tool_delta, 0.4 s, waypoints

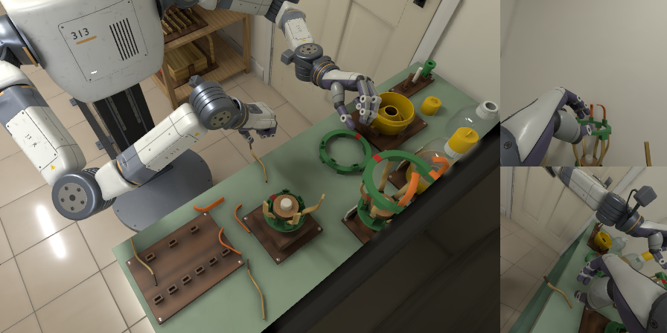R 15 679 521, 6 100 0, 81 -5 59, 17, tips 15 30 125, 24 62 125, 7 63 125, -10 41 66, -21 39 60. L 224 547 459, 12 31 -94, -64 75 17, 17, tips 15 -31 124, 24 -63 126, 6 -62 125, -10 -40 66, -21 -39 60. Base. Camera 812, 0 85 53, 100 0 0

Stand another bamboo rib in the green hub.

R519509615502503496499t500500500i500500500m500500500r500500500l500500500 L500500500500500500499t499500499i500500500m500500500r500500499l499500499 B500500500
